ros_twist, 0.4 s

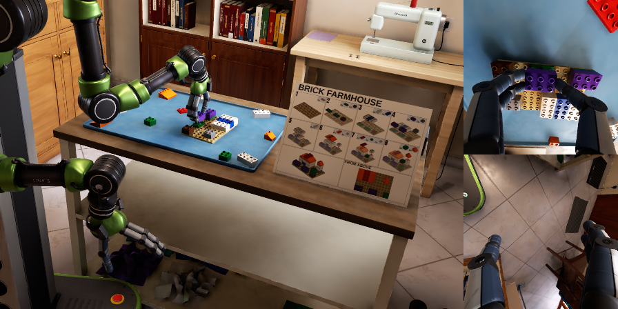R 307 -226 2, 52 -2 -86, 86 -3 52, 126, tips 0 -75 146, 12 74 147, -12 74 147. L 379 508 57, -2 -2 -100, 41 91 -2, 41, tips 0 29 144, 12 -30 146, -12 -30 146. Base. Camera 540 -1130 817, -2 87 -49, 100 6 7

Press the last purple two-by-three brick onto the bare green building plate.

right_twist: {linear: {x: 0.000, y: 0.000, z: 0.000}, angular: {x: 0.00, y: 0.00, z: 0.00}}
right_gripper: {position: 0.126}
right_thumb: {thumb_x: 0.000, thumb_y: 0.000, thumb_z: 0.000}
right_index: {index_x: 0.000, index_y: 0.000, index_z: 0.000}
right_middle: {middle_x: 0.000, middle_y: 0.000, middle_z: 0.000}
left_twist: {linear: {x: 0.000, y: 0.003, z: -0.012}, angular: {x: 0.00, y: -0.02, z: 0.00}}
left_gripper: {position: 0.026}
left_thumb: {thumb_x: 0.000, thumb_y: 0.000, thumb_z: 0.000}
left_index: {index_x: 0.000, index_y: 0.000, index_z: 0.000}
left_middle: {middle_x: 0.000, middle_y: 0.000, middle_z: 0.000}
cmd_vel: {linear: {x: 0.000, y: 0.000}, angular: {z: 0.000}}
